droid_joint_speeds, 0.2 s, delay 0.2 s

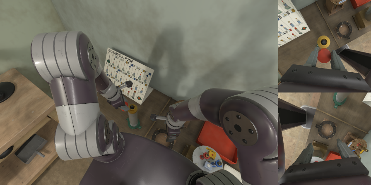R joints -42 -4 43 119 0 21 109, 248 -23 294, 0 0 -100, 92 38 0, 78. L joints 31 -12 41 131 50 26 53, 279 234 323, 22 -26 -94, -76 -65 0, 42. Torso joints 835. Base. Head 24 56. Camera 5 29 939, 51 23 -83, 41 -91 0

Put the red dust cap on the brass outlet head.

[0.00, 0.00, 0.00, 0.00, 0.00, 0.00, -0.01, 0.17, -0.20, 0.03, 0.01, -0.04, 0.10, -0.06, 0.09, 0.60, 0.000, 0.000, 0.000, 0.00, 0.00, 0.00]
